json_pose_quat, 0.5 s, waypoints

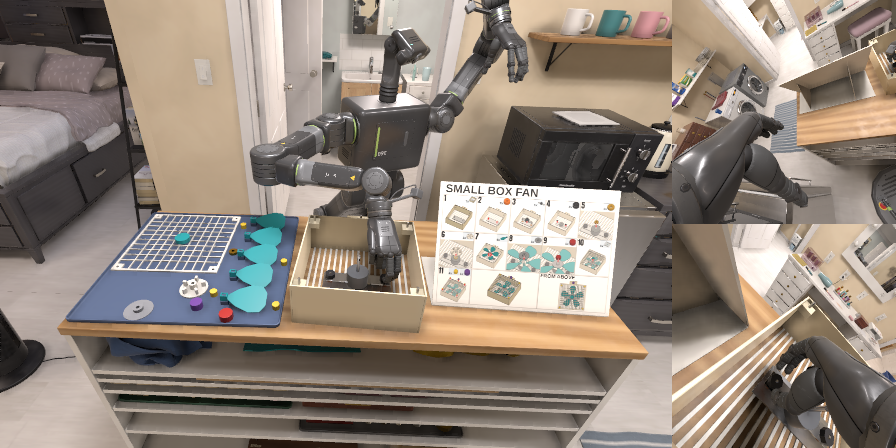R 549 -273 53, -1 0 -100, 97 -23 0, 30, tips 14 24 124, 24 68 125, 6 70 126, -10 42 58, -22 41 52. L 262 239 442, 0 0 -100, -100 0 0, 96, tips 15 12 123, 21 -106 124, 4 -106 125, -13 -107 122, -28 -104 102. Base. Camera 1128 -680 640, -76 35 -55, 40 92 3
{"right": {"position": [0.549, -0.273, 0.053], "rotation": [0.001, -0.784, -0.621, 0.003], "gripper": 0.030, "thumb": [0.014, 0.024, 0.124], "index": [0.024, 0.068, 0.125], "middle": [0.006, 0.070, 0.126], "ring": [-0.010, 0.042, 0.058], "little": [-0.022, 0.041, 0.052]}, "left": {"position": [0.262, 0.239, 0.442], "rotation": [0.000, 0.707, -0.708, -0.001], "gripper": 0.096, "thumb": [0.015, 0.012, 0.123], "index": [0.021, -0.106, 0.124], "middle": [0.004, -0.106, 0.125], "ring": [-0.013, -0.107, 0.122], "little": [-0.028, -0.104, 0.102]}, "base": [0.000, 0.000, 0.000]}

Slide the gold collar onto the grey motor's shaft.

{"right": {"position": [0.550, -0.273, 0.057], "rotation": [0.001, -0.784, -0.620, 0.003], "gripper": 0.032, "thumb": [0.015, 0.023, 0.124], "index": [0.023, 0.071, 0.125], "middle": [0.007, 0.070, 0.125], "ring": [-0.010, 0.040, 0.065], "little": [-0.021, 0.039, 0.059]}}
